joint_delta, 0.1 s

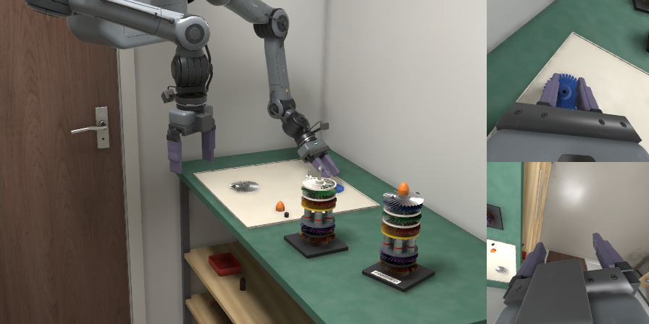R joints 103 47 -116 107 -71 3 149, 463 -266 356, 0 0 -100, 0 -100 0, 94. L joints 10 66 -94 68 44 2 -93, 317 549 61, 76 -8 -64, -10 -99 0, 34. Torso joints 778. Base. Camera 1518 -1387 893, -59 73 -33, 78 63 0

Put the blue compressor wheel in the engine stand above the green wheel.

L494485502470504512508500 B500500500
